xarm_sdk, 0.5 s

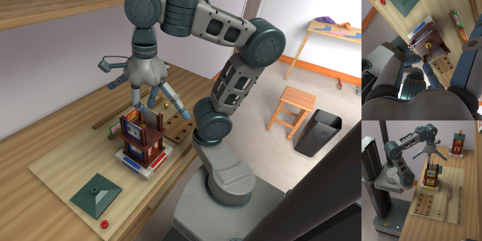R 355 69 290, 0 1 -100, 19 -98 -1, 13, tips 0 -16 158, 129 0 133, 0 16 157, -126 0 136. Base. Camera 31 381 655, 40 -61 -68, -80 -60 8
arm.set_servo_cartesian([355.0, 69.4, 289.7, -179.6, -0.3, 10.9])
arm.set_gripper_position(69)
arm.move_thumb(0.0, -16.1, 157.5)
arm.move_index(129.3, 0.0, 132.7)
arm.move_middle(0.0, 15.9, 157.4)
arm.move_ring(-126.0, 0.0, 135.8)
base.move(0.0, 0.0, 0.0)

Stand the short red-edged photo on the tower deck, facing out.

arm.set_servo_cartesian([416.6, -0.2, 270.1, -179.8, 0.1, 36.5])
arm.move_thumb(0.0, -16.0, 157.5)
arm.move_index(129.0, 0.0, 133.2)
arm.move_middle(0.0, 16.1, 157.4)
arm.move_ring(-125.9, 0.0, 135.9)
